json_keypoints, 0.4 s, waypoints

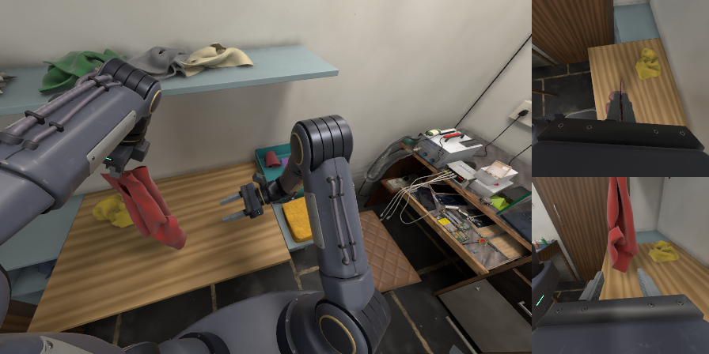R 434 9 1020, 0 97 -24, 100 0 0, 60. L 445 219 1255, 14 54 -83, 97 -26 0, 2. Base. Camera 50 -22 1573, 65 -19 -73, -28 -96 0
{"right": {"points": [434.2, -107.1, 1048.6, 393.8, 9.3, 1019.8, 473.8, 9.5, 1019.4]}, "left": {"points": [428.3, 154.2, 1354.4, 456.1, 216.2, 1254.9, 434.5, 221.9, 1254.9]}, "base": [0.0, 0.0, 0.000]}

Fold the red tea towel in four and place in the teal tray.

{"right": {"points": [432.3, -99.5, 1026.2, 392.0, 16.9, 997.3, 472.0, 17.0, 996.9]}, "left": {"points": [412.9, 155.5, 1360.0, 454.0, 209.3, 1260.4, 436.6, 219.1, 1260.5]}}
